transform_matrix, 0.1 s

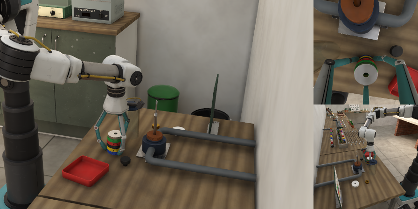R 477 -137 13, 0 0 -100, -26 -96 0, 53, tips 0 -32 199, 29 17 200, -28 17 200. Base. Camera 918 -1272 739, -23 88 -41, 96 28 5
matrix: 0.964 -0.264 -0.003 0.477 -0.264 -0.964 0.004 -0.137 -0.004 -0.003 -1.000 0.013; gripper: 0.053; thumb: 0.000 -0.032 0.199; index: 0.029 0.017 0.200; middle: -0.028 0.017 0.200
base: 0.000 0.000 0.000

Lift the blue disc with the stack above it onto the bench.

matrix: 0.964 -0.264 -0.003 0.477 -0.264 -0.964 0.004 -0.137 -0.004 -0.003 -1.000 0.014; gripper: 0.058; thumb: 0.000 -0.037 0.199; index: 0.033 0.020 0.199; middle: -0.033 0.019 0.199
